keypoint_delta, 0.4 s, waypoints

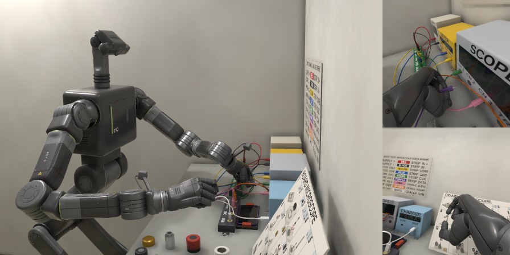R 38 402 919, 72 54 42, 67 -70 -24, 10, tips 18 29 107, 18 64 108, 7 44 74, -10 40 66, -22 39 59. L 218 539 1329, 43 89 -16, -31 -2 -95, 0, tips 17 -36 106, 18 -57 107, 6 -45 62, -10 -43 56, -22 -42 51. Base. Camera 1339, -1 21 98, 100 5 0

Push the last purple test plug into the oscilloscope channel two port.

R500500500497503501503497499t500500500i500500500m500500500r500500500l501500499 L532511481488511527485508528t501491496i502509496m500501501r500500500l501500501 B500500500
